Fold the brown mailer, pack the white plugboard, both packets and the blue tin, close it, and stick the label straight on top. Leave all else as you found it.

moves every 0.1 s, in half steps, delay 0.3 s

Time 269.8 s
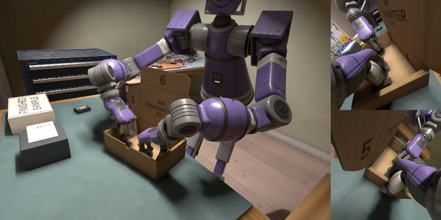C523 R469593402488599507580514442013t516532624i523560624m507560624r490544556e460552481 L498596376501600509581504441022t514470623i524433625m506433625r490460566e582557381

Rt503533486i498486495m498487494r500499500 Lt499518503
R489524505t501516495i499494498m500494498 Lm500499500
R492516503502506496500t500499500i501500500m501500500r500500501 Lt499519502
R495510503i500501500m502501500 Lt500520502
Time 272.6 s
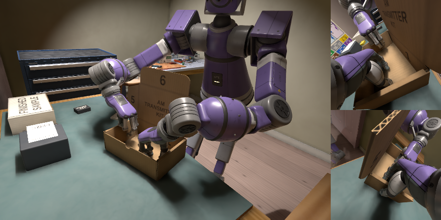C523 R472590404498600502580503440024t515524625i523563626m507563625r490540566e460553486 L499596376502600508581503441029t515477626i524433625m506432625r490460566e582557381

R490500504492500491500i500494500m500494500
R489500505491500489500i500496500m500497500 Lt499496500
R487502506492500488500t501507499i499497499m499497498e496500517 Lt499496500
R485502507492500488500t501515497i498493497m499494496r500500498e496498517
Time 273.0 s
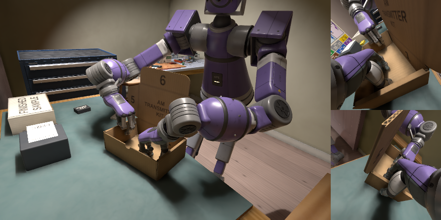C523 R471589405503600497580496440018t515525625i524558626m507558627r490540566e460554488 L499596375502600508581503441028t515476625i524433625m506432625r490460566e583557381

R487502506492500488500t502521494i498489495m499489494r500500497 Lt499496500
R489502505492500488500t502520493i498487494m499487493
R495500503494500490500t502520493i497485494m499485493r500500497
R497500502496500493500t502518493r500500497
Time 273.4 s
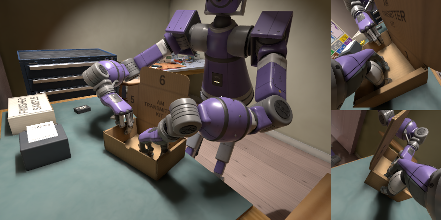C523 R469589405511599491579486441011t515533624i524558626m506559626r490540564e460554491 L499596375502600508581503441026t515473624i524433625m506432625r490460566e583557381

hold
R496500500499500498500r500501497
hold
hold
